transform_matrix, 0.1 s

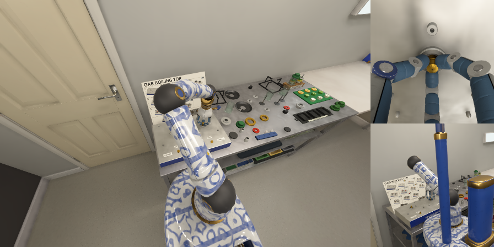R 485 -150 956, 1 0 -100, -86 51 -1, 10, tips 0 -13 146, 12 6 145, -12 6 145. Base. Camera 13 128 1595, 61 -19 -77, -31 -95 0
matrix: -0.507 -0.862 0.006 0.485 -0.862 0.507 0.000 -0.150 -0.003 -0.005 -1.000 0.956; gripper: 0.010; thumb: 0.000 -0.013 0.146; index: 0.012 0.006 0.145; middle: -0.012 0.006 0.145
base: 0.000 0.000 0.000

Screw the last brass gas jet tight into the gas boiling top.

matrix: -0.505 -0.863 0.006 0.485 -0.863 0.505 0.000 -0.151 -0.002 -0.005 -1.000 0.957; gripper: 0.016; thumb: 0.000 -0.016 0.146; index: 0.014 0.008 0.145; middle: -0.014 0.008 0.146
